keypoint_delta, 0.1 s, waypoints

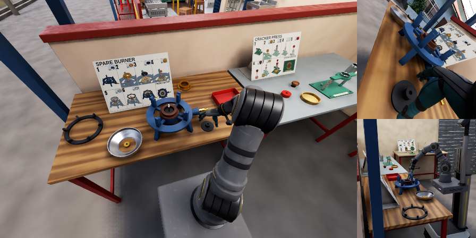R 167 599 471, 0 100 0, -90 0 44, 81, tips 12 -10 103, 18 89 104, 3 90 105. Base. Camera 1457, 0 77 64, 100 0 0

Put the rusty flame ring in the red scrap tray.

R512436509458503465482492503t500500500i500500500m500500500 B500499500
